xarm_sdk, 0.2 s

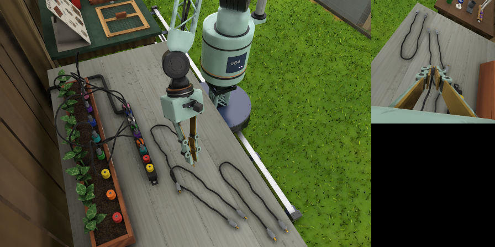R 699 -541 99, 49 -4 -87, 21 -96 17, 13. Camera 1154 -759 930, -57 24 -79, 40 92 0
arm.set_servo_cartesian([699.2, -540.8, 99.0, 169.1, -27.8, 17.7])
arm.set_gripper_position(61)

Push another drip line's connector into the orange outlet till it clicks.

arm.set_servo_cartesian([663.2, -538.4, 103.0, 169.0, -20.8, 23.7])
arm.set_gripper_position(1)
